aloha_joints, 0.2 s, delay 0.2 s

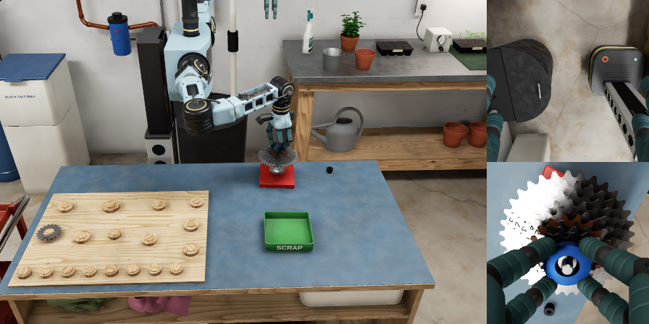R joints 46 85 -41 120 89 -96 -80, 386 -364 156, 0 0 -100, -39 92 0, 18, tips 19 -17 130, 19 17 131, -19 16 130, -19 -17 130. L joints 5 134 7 92 135 -98 96, 382 422 398, 0 0 -100, 0 -100 0, 112, tips 19 66 131, 19 -66 131, -19 -66 131, -19 66 131. Torso joints 753. Base. Camera 262 -1739 1031, 0 82 -57, 100 0 0
[0.084, 2.333, 0.116, 1.598, 2.348, -1.719, 1.673, 1.00, 0.019, 0.066, 0.131, 0.019, -0.066, 0.131, -0.019, -0.066, 0.131, -0.019, 0.066, 0.131, 0.796, 1.478, -0.714, 2.090, 1.560, -1.675, -1.391, 0.16, 0.019, -0.017, 0.130, 0.019, 0.017, 0.131, -0.019, 0.016, 0.130, -0.019, -0.017, 0.130, 0.753, 0.000, 0.000, 0.000]

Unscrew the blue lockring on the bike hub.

[0.081, 2.334, 0.117, 1.597, 2.348, -1.718, 1.673, 1.00, 0.019, 0.066, 0.131, 0.019, -0.066, 0.131, -0.019, -0.066, 0.131, -0.019, 0.066, 0.131, 0.780, 1.480, -0.697, 2.094, 1.558, -1.671, -2.458, 0.02, 0.018, -0.011, 0.128, 0.019, 0.004, 0.125, -0.019, 0.006, 0.126, -0.019, -0.006, 0.126, 0.753, 0.000, 0.000, 0.000]
